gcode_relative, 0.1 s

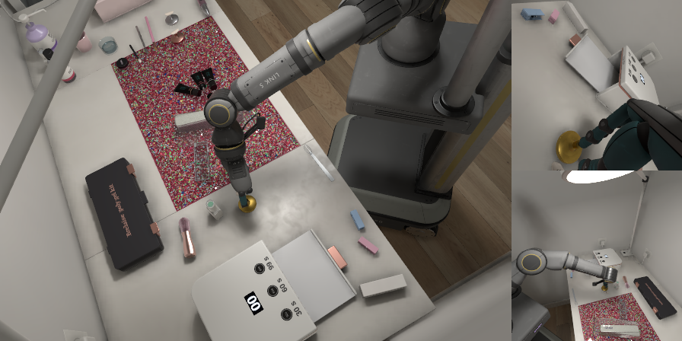R 348 482 807, 15 2 -99, -52 86 -6, 17, tips 9 19 104, 21 39 104, 6 59 108. Camera 114 765 1602, 25 -38 -89, -94 -30 -14

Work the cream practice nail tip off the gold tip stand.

G91 G1 X0.1 Y0.4 Z-0.4 A0.0 B0.0 C0.0 S17.0
